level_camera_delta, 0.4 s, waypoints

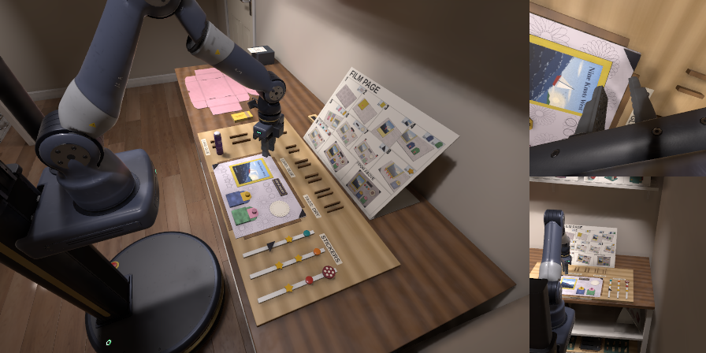R 19 529 639, 0 100 0, 55 0 84, 29. Base. Camera 594, 1 72 70, 100 -1 0

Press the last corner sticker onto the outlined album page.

R500490380500559500500 B500500500
